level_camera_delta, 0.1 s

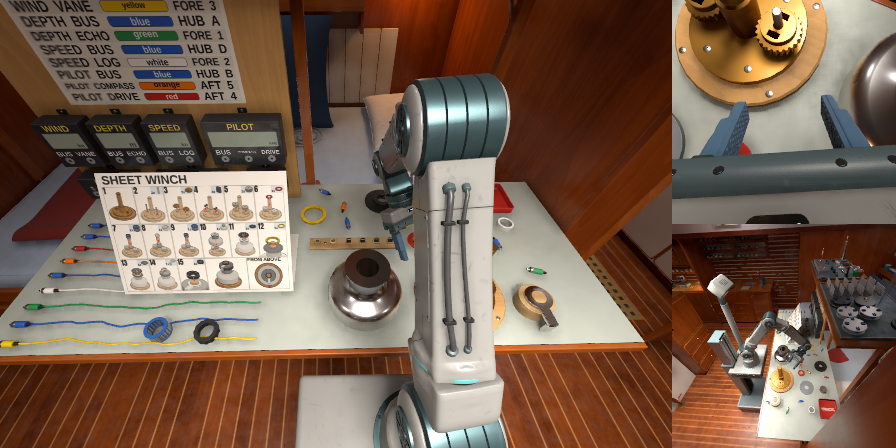R 199 564 439, 33 80 -50, -84 0 -54, 68. Base. Head -1 47. Camera 646, 0 73 68, 100 0 0

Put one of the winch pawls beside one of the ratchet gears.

R488502525496519498500 B500500500
